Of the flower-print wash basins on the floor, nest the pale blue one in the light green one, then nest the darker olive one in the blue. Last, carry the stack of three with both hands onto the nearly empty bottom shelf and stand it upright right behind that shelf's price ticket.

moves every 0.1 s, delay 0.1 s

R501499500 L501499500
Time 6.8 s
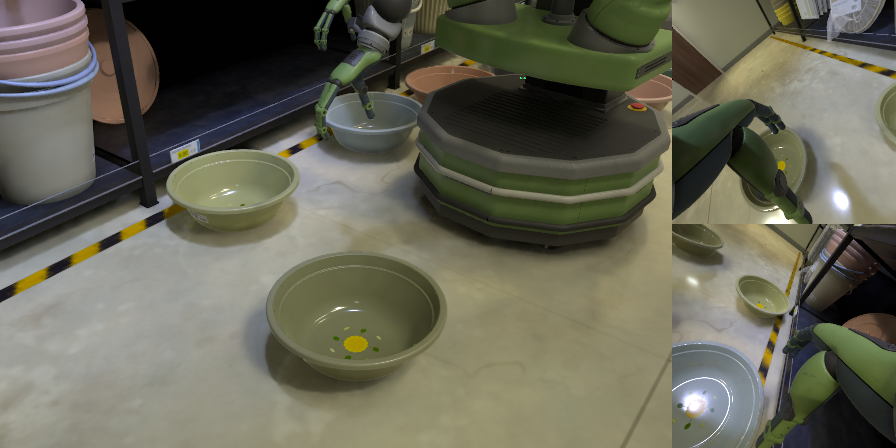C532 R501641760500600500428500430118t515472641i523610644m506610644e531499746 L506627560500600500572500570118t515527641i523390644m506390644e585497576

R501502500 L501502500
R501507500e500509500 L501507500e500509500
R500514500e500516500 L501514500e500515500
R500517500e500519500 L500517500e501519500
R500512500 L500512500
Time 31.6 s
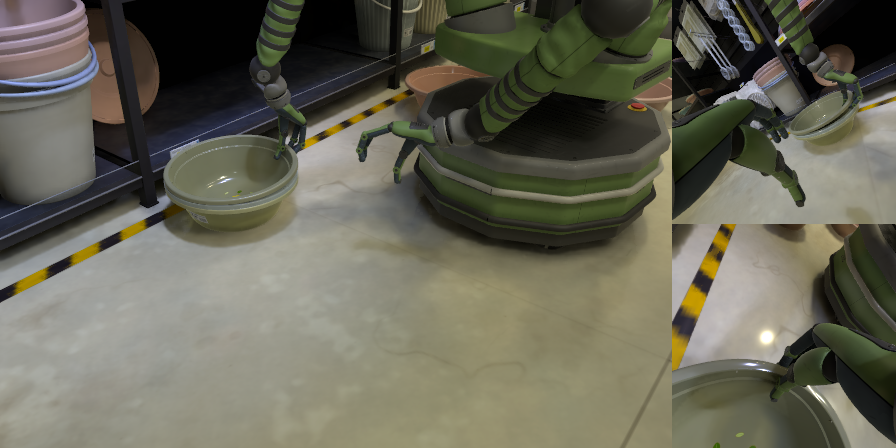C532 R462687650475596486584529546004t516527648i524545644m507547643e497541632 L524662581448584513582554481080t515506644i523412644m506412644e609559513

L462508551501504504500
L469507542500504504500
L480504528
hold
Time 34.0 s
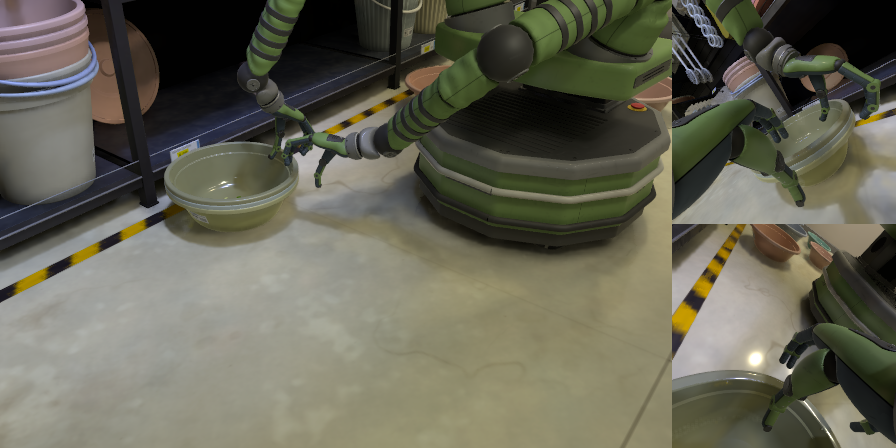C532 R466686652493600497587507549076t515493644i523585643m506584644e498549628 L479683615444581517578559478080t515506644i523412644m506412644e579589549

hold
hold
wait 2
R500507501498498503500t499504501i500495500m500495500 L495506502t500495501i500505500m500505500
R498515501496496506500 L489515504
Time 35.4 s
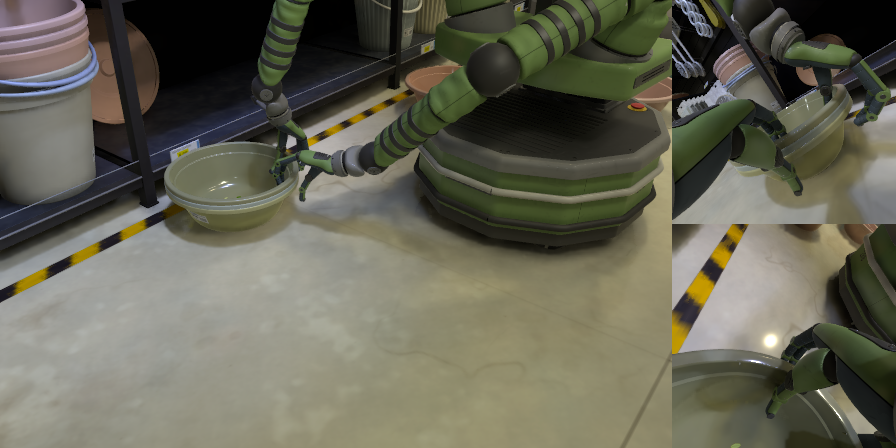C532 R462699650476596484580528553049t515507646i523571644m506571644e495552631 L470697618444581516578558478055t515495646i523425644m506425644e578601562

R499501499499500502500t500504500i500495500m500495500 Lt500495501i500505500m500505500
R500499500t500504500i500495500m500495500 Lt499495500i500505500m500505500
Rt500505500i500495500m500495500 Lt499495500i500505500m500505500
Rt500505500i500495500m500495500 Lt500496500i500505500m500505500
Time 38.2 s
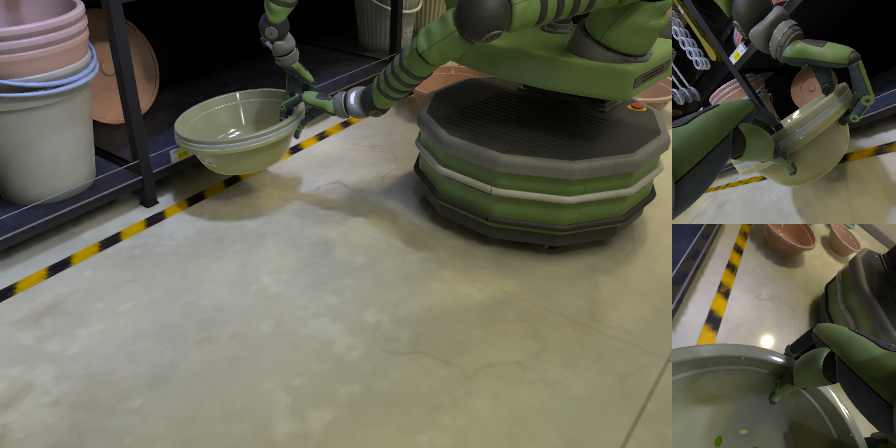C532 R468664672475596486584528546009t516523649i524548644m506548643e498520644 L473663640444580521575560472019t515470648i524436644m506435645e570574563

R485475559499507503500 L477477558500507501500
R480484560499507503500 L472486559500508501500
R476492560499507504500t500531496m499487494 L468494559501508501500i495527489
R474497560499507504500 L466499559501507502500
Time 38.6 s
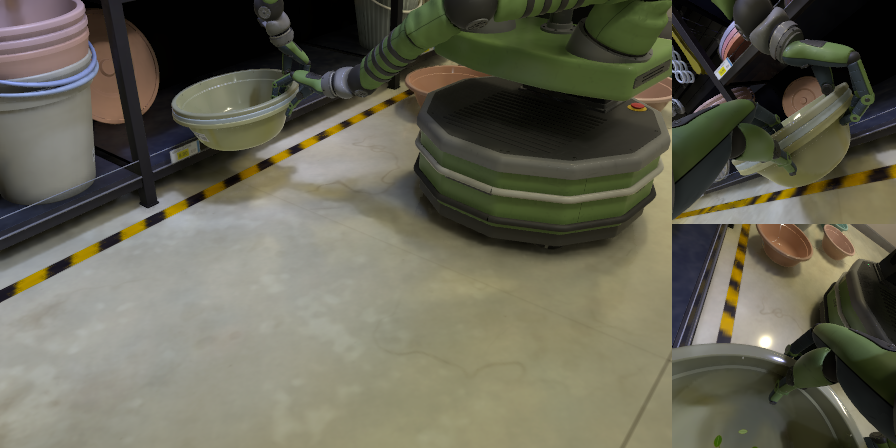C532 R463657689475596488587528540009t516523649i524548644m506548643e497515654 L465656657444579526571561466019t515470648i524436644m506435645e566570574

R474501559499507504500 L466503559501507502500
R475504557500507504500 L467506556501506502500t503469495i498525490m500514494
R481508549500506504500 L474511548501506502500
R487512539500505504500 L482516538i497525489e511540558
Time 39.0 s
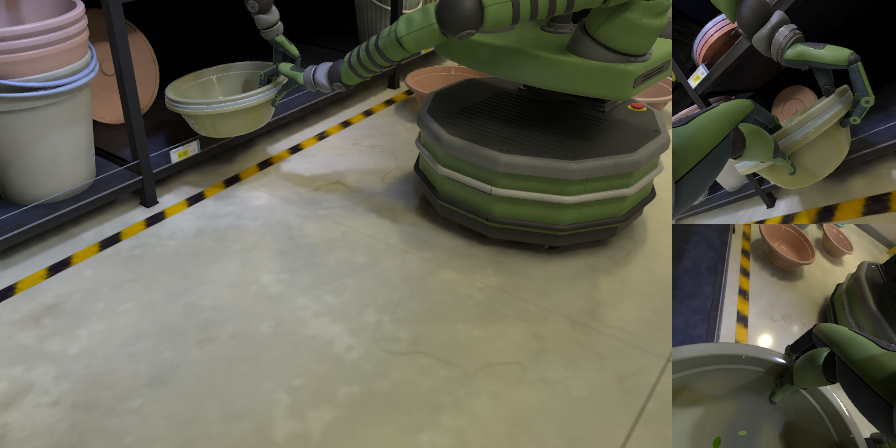C532 R455658707474596490590528533009t516523649i524547644m506547644e492520665 L455656675445577531567564462017t514468648i523436645m506435645e565580591

R492513528 L490520527500503500500i496526489m499515493e512529553
R496512520500503503500 L494517519499502500500t503473495e510517549
R498508513 L497511512499502500500m499516493e507509536
hold
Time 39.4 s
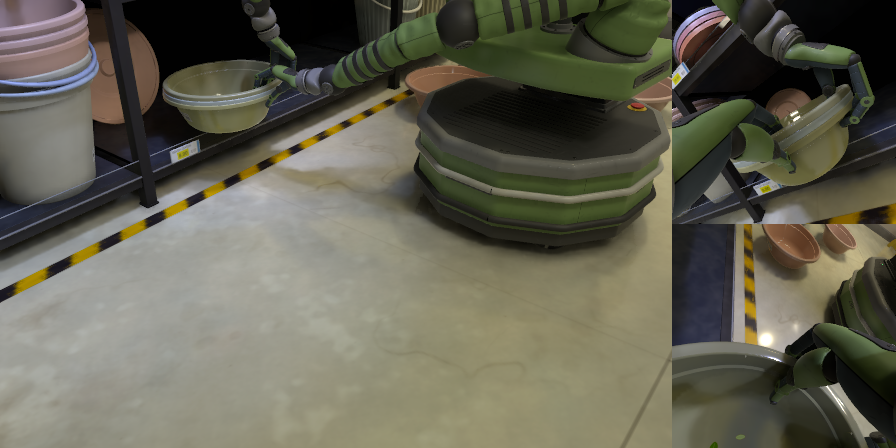C532 R452662716472596490591529530008t515523648i524546644m506546643e488526671 L451661683445576534565565461017t515467648i523436645m506434645e568590607

hold
Ri493476487m500490495 Lt502472494
hold
hold
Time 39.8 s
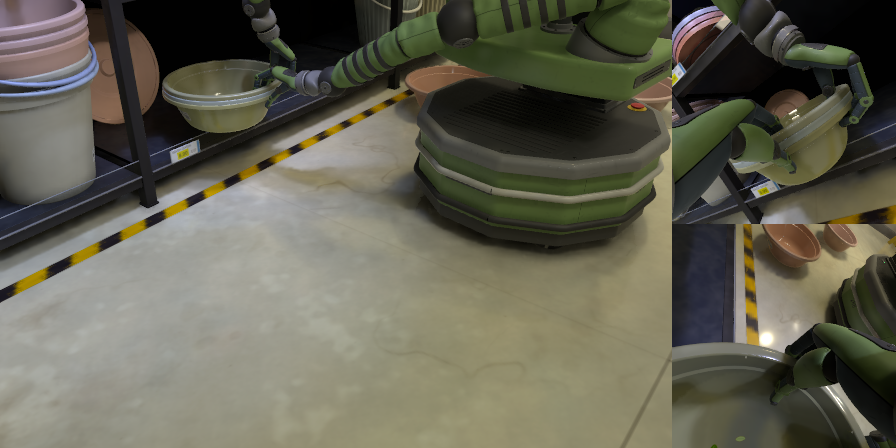C532 R452663717472595491591530529008t514523648i523546644m506546643e488527673 L451662684444576534564566460018t515468648i523436645m506435645e569590612

Lm500515493
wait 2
Lt502480497i498517493m499510496
Lt500495500i499504499m500502499
Lt500501500i500499500m500499500
L501500500t500501500i500499500m500499500
Lt500501500i500499500m500499500
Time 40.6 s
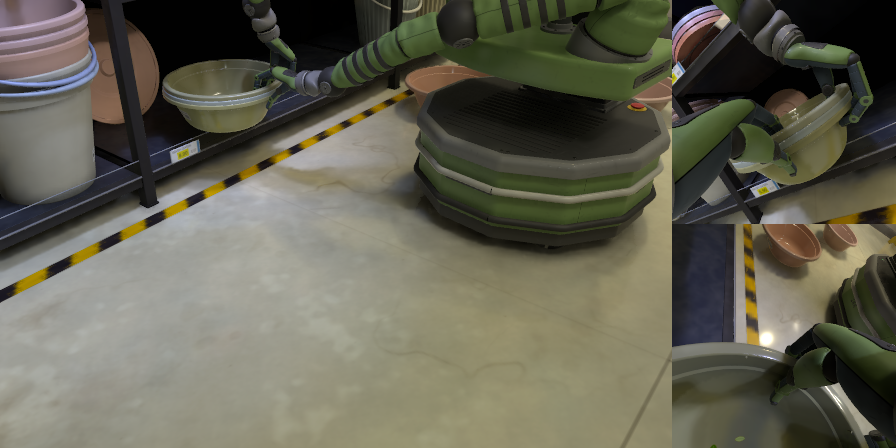C532 R452663717472595491591530529008t514523648i523546644m506546644e488527673 L451662684445576534564565460023t515471648i523434645m507433645e569591612

Lt500501500i500498500m500498500
Lt500509500i500495499m500494499
Lt500520498i500489499m500490499
Rt502531496m499491496 Lt501529496i500487499m500487499
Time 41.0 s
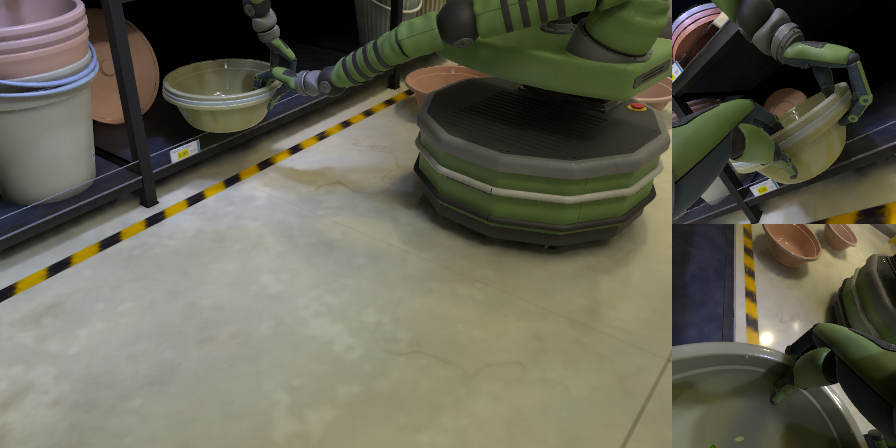C532 R452663717472595491591530529008t514523648i523546644m506546644e488527673 L451662685445576534565564460030t515475648i524431645m507430645e569590612

Lt501524496i500485500m500485500
L501498500t500513498i500491500m500491500
Lt500504499m500497500
hold
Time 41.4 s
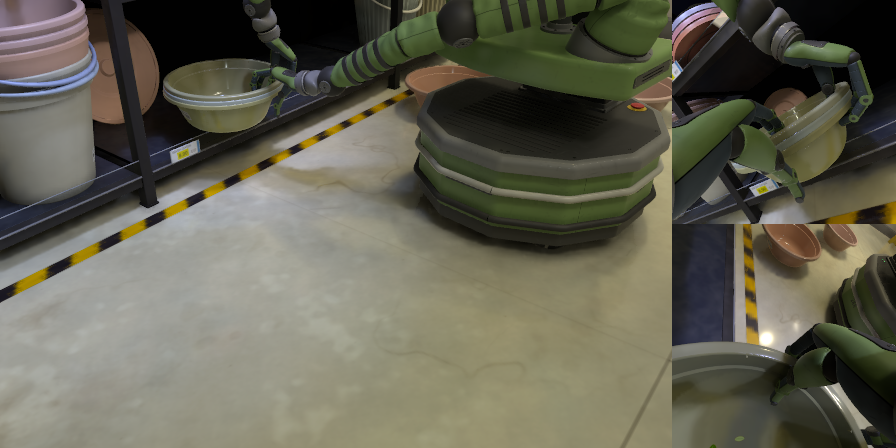C532 R452663717472595491591530529008t514523648i523546644m506546644e488527673 L451662685445577534565564459075t515504645i524415644m507414644e569590613

hold
L501495499
L504484498
L508471494
L515458485
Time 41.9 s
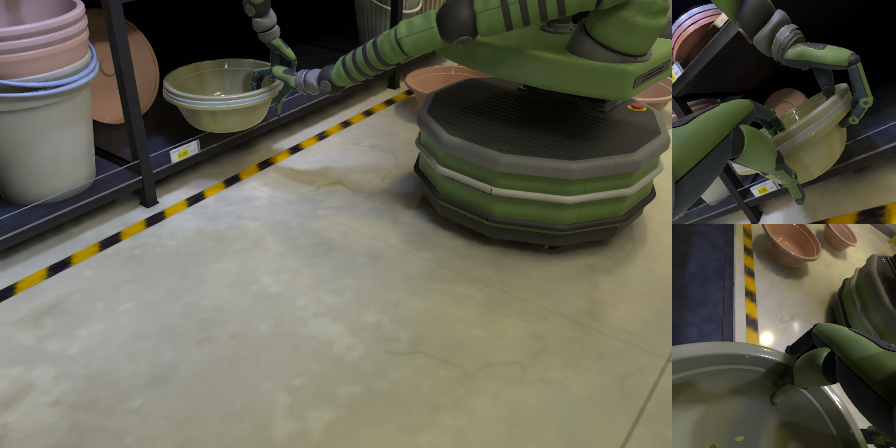C532 R452663717472595491591530529008t514523648i523546644m506546644e488527673 L451661684445577534565564459075t515504644i524414644m507414644e568589612

R500498498500501502500 L523454474
R498498488500505502500t503531497 L530462458
R496498477500510503500e501499492 L536474445
R493498465500516502500e501500486 L539485436
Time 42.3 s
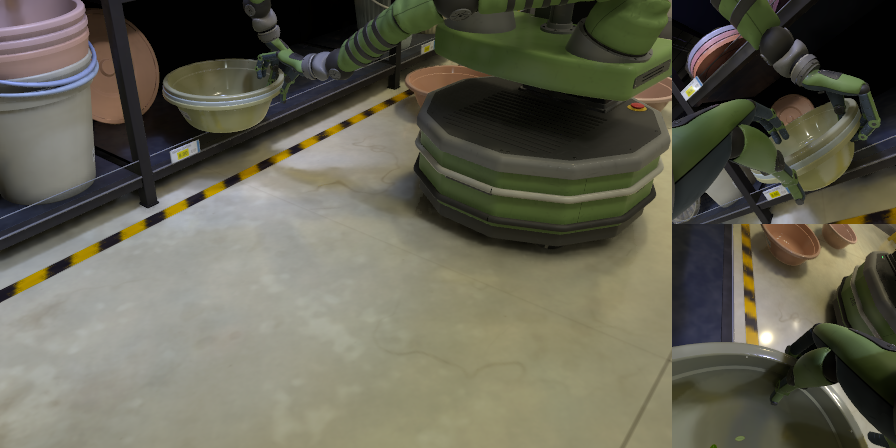C532 R452663716471595491591530527008t514524648i523546644m506546644e488527673 L457648677445576534565565460075t515504644i524414644m507414644e564572598

R490498458500520502500 L541490432
R487498454500522502500 L541492432
R486498454500522501500 L539493435
R486498456500521501500 L535494443
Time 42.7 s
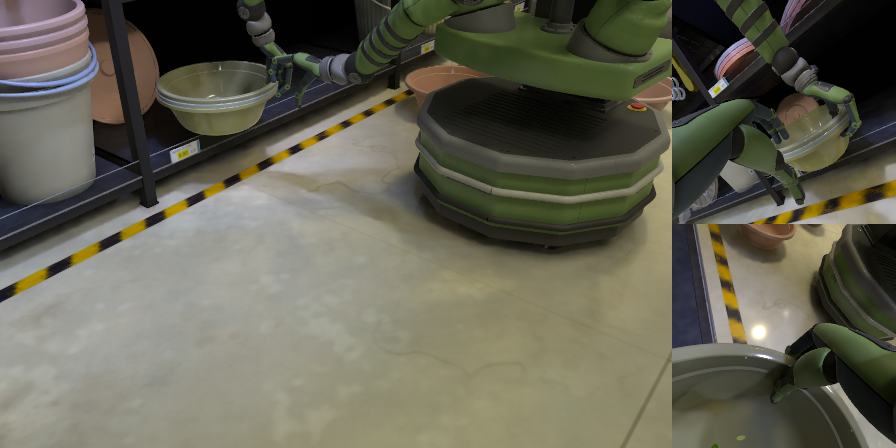C532 R449663704469595497595531508007t514525649i523546644m506546644e488527668 L469645657445576533565565460075t515504644i524414644m507414644e565559576

R486497461499518501500 L528496453
R490498473500513502500 L519496470
L510498484
hold
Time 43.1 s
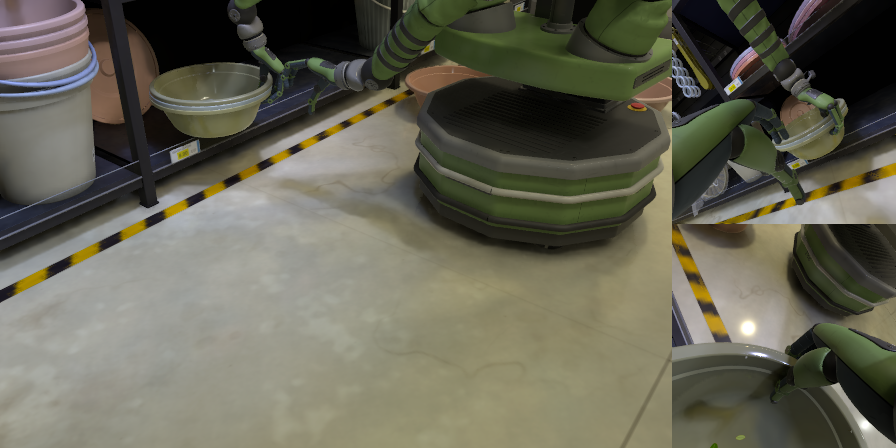C532 R445663694469595503595531491006t514525649i523546644m506546644e489528662 L477644644445576534565565460075t515504644i524414644m507414644e570554562

R500498498500501501500
hold
hold
R500498500t503529496i493477487m500492496
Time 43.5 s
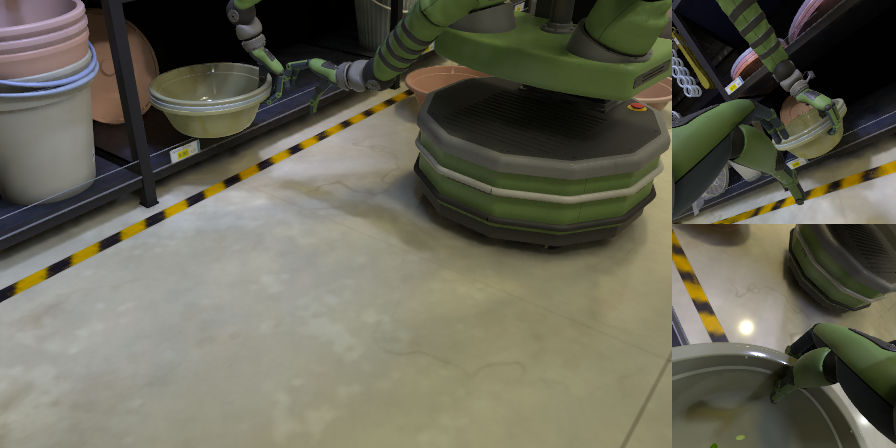C532 R445663693469595503595531489006t514525649i523546644m506546644e489529661 L478644643445577534565564459075t515504644i524414644m507414644e570554560

R499500500t502521498i495483492m500494498
R497499501t501506500i498495498m500498499
R495499502t499500500i500501500m499500500
R489498508501500503500t500499501i501501500m500501500
R483498514501500505500t500499500i500501499m500502499
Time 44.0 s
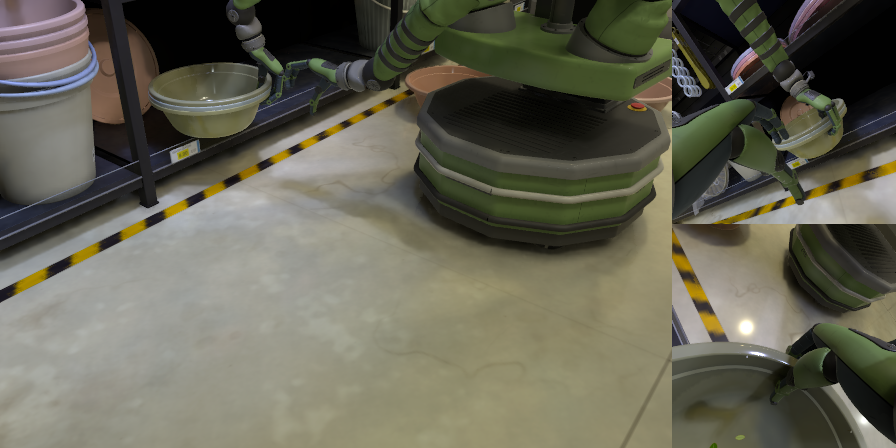C532 R445663693469595503594531489010t514523649i523548645m506548645e489529661 L478644643445577534565564459075t515504644i524414644m507414644e570554560

R478498521501500506500t500498500i500501499m500502499
R475497524501500507500t501493499i500507499m500508499
R474497527501500507500t501483498i500518499m500513499
R473496526501500508500t501475495i500526498m500522499
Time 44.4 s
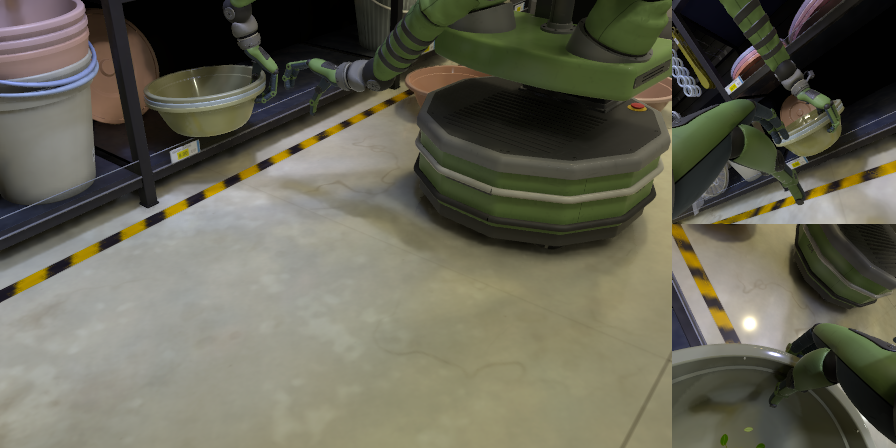C532 R439663697465594504593535490019t514519649i524552644m506553644e488530664 L478644643445577534565564459075t515504644i524414644m507414644e570554560

R471498524501500508500t501470492i499527498m500528498
R470499519501500508500t501470491i499519500m500521500
R466501513501500508500t501473494i500515501m500517500
R465503507501500507500t501483497i500512501m500513501
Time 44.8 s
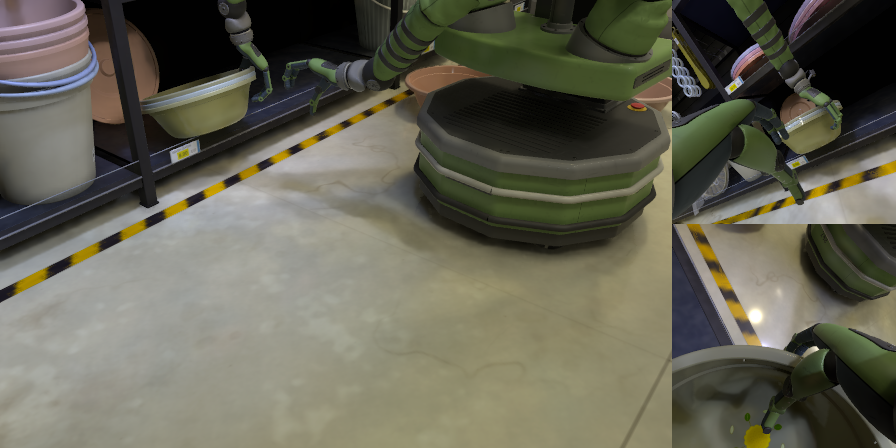C532 R430662705458591505590542490081t516487642i523583642m506582643e486533669 L478644643445577534565564459075t515504644i524414644m507414644e570554560

R463504503501500507500t500495500
R463504501501500507500t499506502
R463505500501500508500t499510503
R463506499501500509500t499508502m500498500
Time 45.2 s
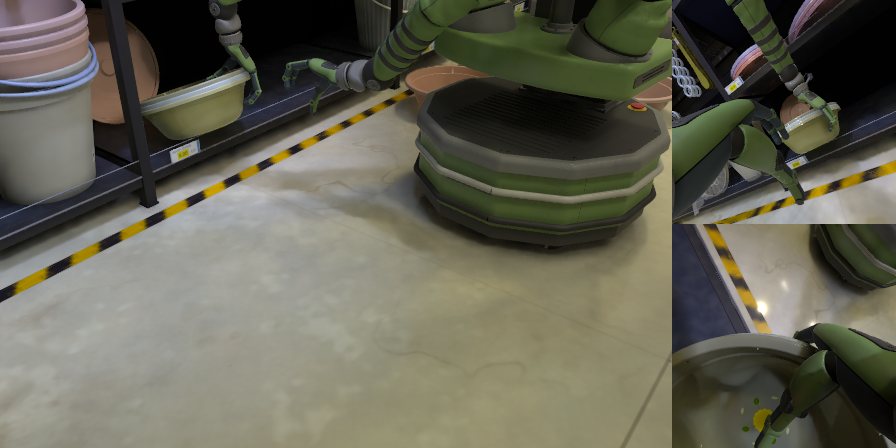C532 R419663707452588505587548490108t516473641i523595643m506596644e485538671 L478644643445577534565564459075t515504644i524414644m507414644e570554560

R465508500501500508500t499506500
R466511500501500508500t499505501m500497500
R468512500501500509500t500505502
R472513500501500511500t500501499m500497500
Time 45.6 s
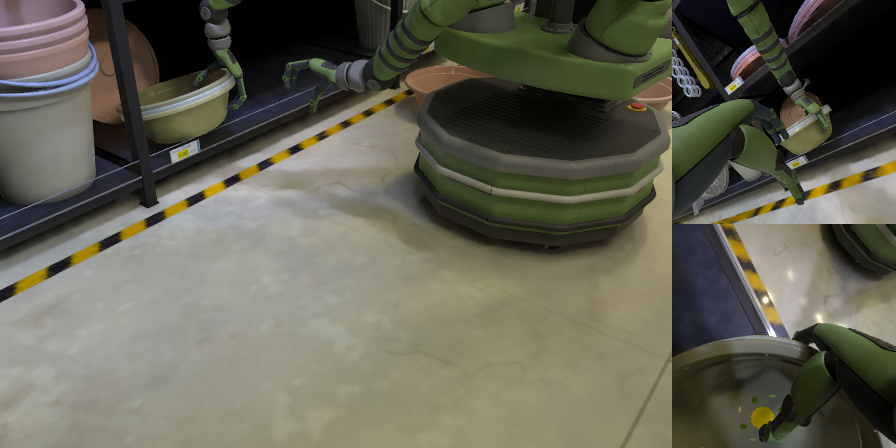C532 R407665706446584506583555491097t515483643i523595643m506596644e483545672 L478644643445577534565564459075t515504644i524414644m507414644e570554560

R475509499501500512500t500501499m500496500
R477505499501500512500t500502499
R479500500502500511500t500501500m500495500
R481497500501500510500
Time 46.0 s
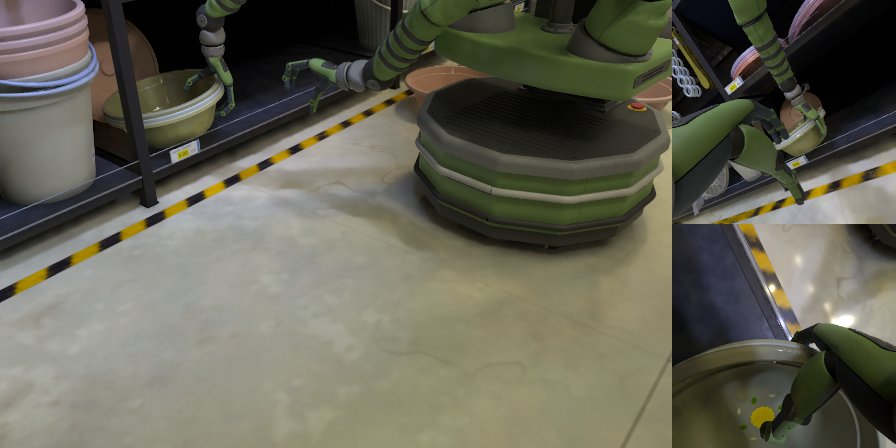C532 R399669706437577507577563491095t515486642i523595643m506596644e482550673 L478644643445577534565564459075t515504644i524414644m507414644e570554560

R487496500501500508500m500495500
Rt500501500m500495500
hold
hold
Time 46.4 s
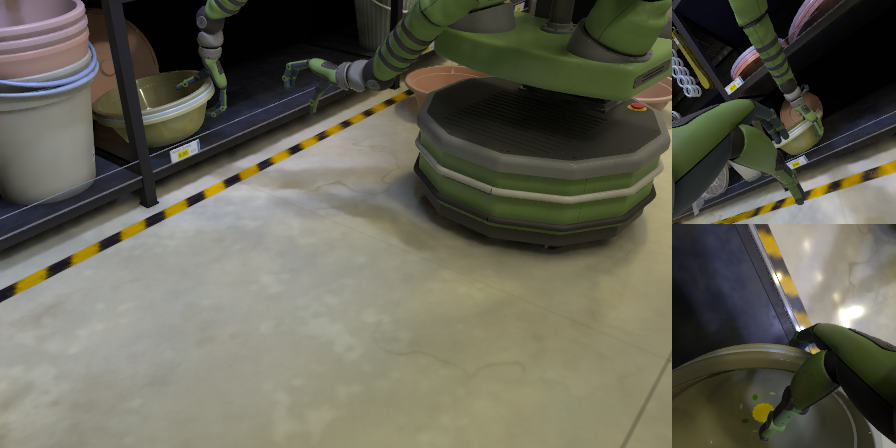C532 R394668706431572508571570492096t515484644i523595643m506595644e482551674 L478644643445577534565564459075t515504644i524414644m507414644e570554560

hold
R500498500500500500500
hold
hold
R505498499
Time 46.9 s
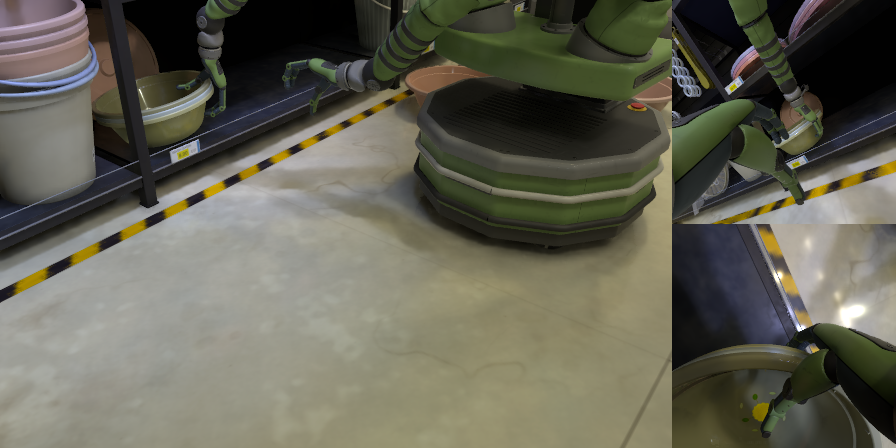C532 R393668706430571508571570492093t515487643i523595643m506594644e482551674 L478644643445577534565564459075t515504644i524414644m507414644e570554560

R510499499
R515499498
R518498498m500496499
R521497497500500501500
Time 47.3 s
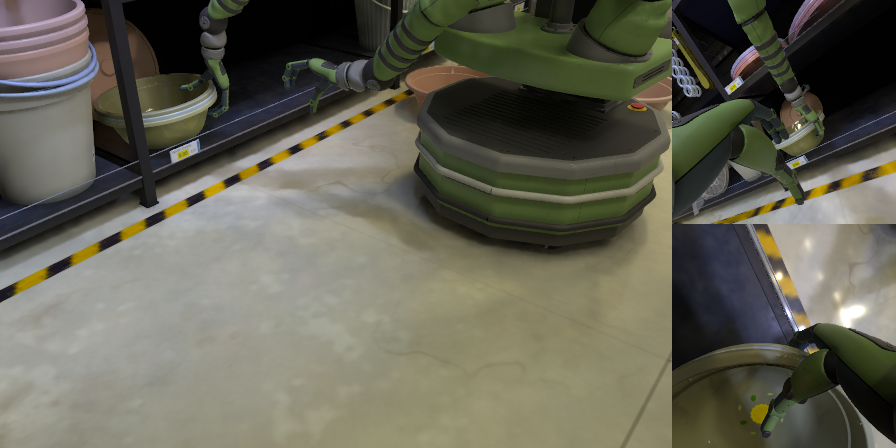C532 R396668706430571508571570492092t515487643i523595643m506594644e482549673 L478644643445577534565564459075t515504644i524414644m507414644e570554560

R526495496
R535488495500500504500
R545480495500500507500m500501500
R553470494501500511500m500503500
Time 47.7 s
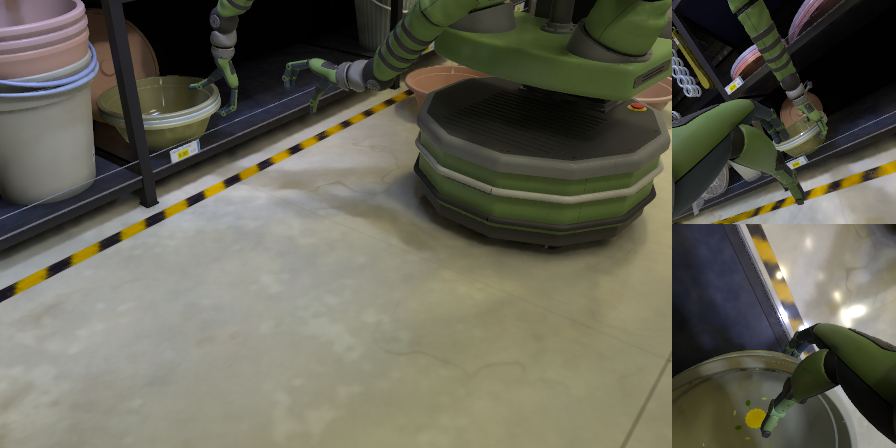C532 R404667705429570508569572492090t515487643i523595643m506590643e484542672 L478644643445577534565564459075t515504644i524414644m507414644e570554560

R558463490501500512500m500504500
R563464485
R567470481501500504500
R569477478500500499500
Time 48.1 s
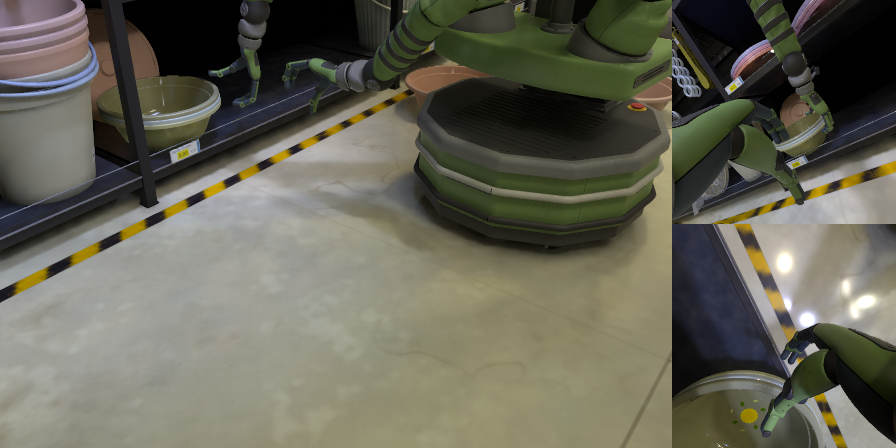C532 R420657703421561508561579493092t515488643i523595643m506594643e490521681 L478644643445577534565564459075t515504644i524414644m507414644e570554560

R568483478500500497500
R560486480500500496500
R550490483500500496500
R533493489
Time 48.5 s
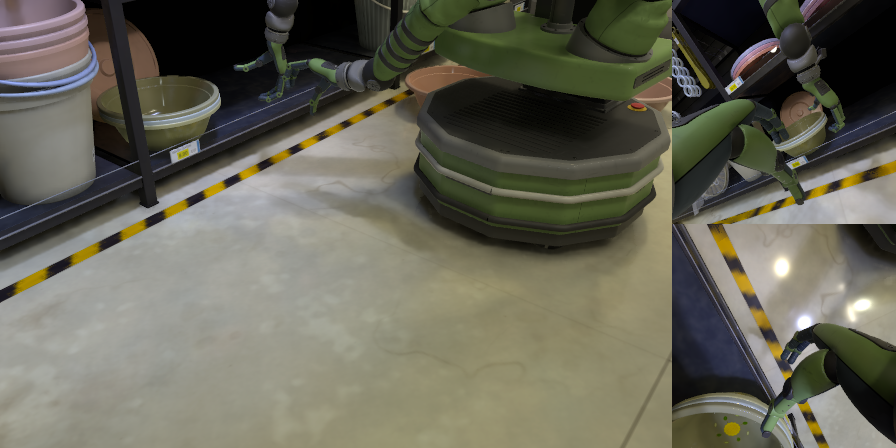C532 R440652696423563509562578493092t515487643i523595643m506594643e497508688 L478644643445577534565564459075t515504644i524414644m507414644e570554560

R519496494
hold
hold
hold
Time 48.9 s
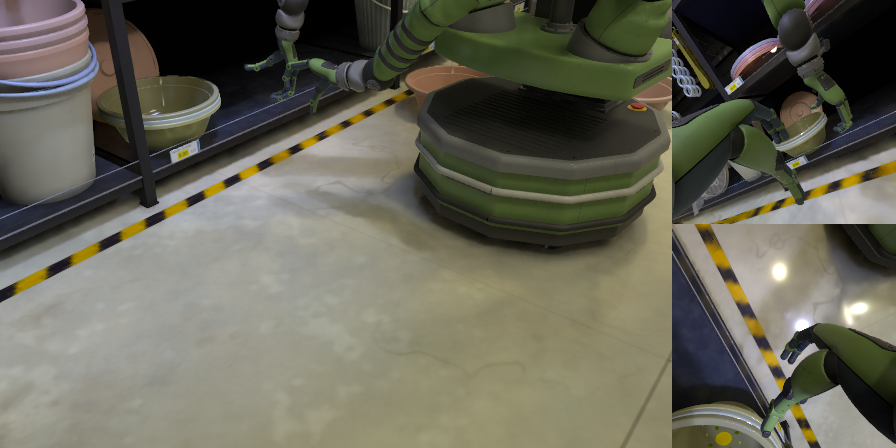C532 R446651694424564509564577493092t515487643i523595643m506594643e500504689 L478644643445577534565564459075t515504644i524414644m507414644e570554560

hold
hold
hold
hold
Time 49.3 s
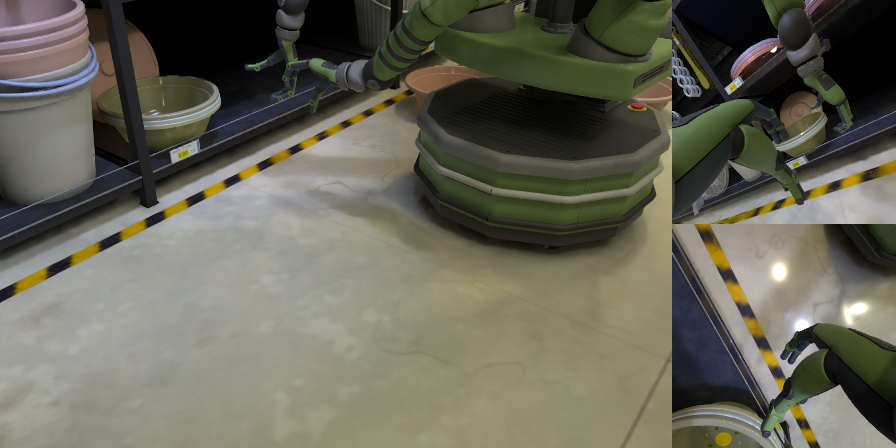C532 R446651694424564508564577493092t515487643i523595643m506594643e500504689 L478644643445577534565564459075t515504644i524414644m507414644e570554560

hold
hold
hold
hold
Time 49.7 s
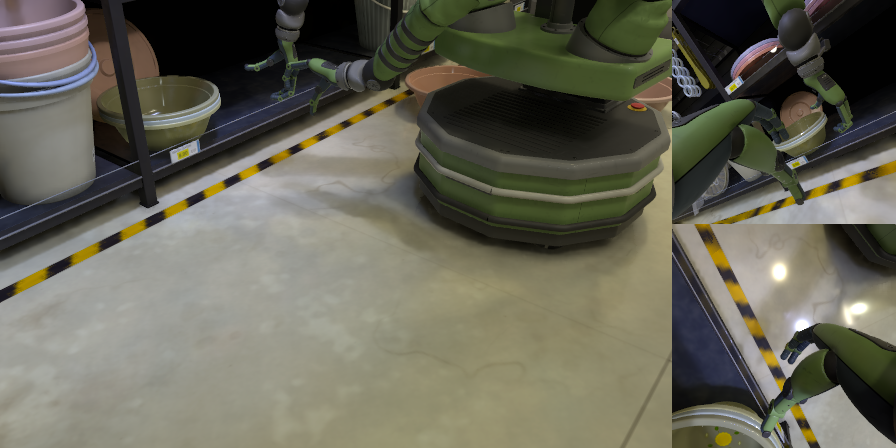C532 R446651694424564508564577493092t515487643i523595643m506594643e500504689 L478644643445577534565564459075t515504644i524414644m507414644e570554560

done
